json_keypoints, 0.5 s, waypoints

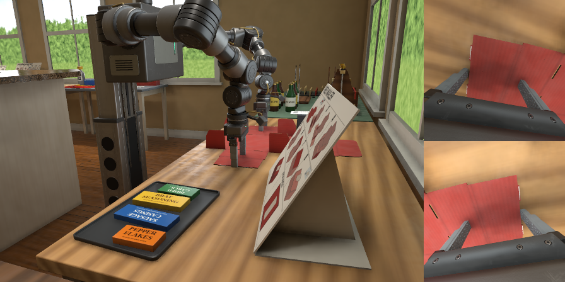R 472 -217 815, 1 4 -100, -2 -100 -4, 110. L 485 270 814, 0 -3 -100, -3 -100 3, 110. Base. Camera 686 -1198 1146, -29 92 -26, 96 29 -3
{"right": {"points": [471.0, -221.7, 934.6, 473.1, -152.1, 817.3, 470.5, -281.6, 812.1]}, "left": {"points": [484.7, 273.4, 934.0, 483.2, 204.7, 816.0, 486.6, 334.6, 812.0]}, "base": [0.0, 0.0, 0.000]}

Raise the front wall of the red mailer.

{"right": {"points": [472.9, -212.7, 941.2, 474.5, -147.6, 821.4, 471.5, -277.1, 821.0]}, "left": {"points": [484.4, 263.2, 939.6, 482.7, 198.3, 819.6, 485.9, 327.9, 819.6]}, "base": [-0.2, 0.0, 0.000]}
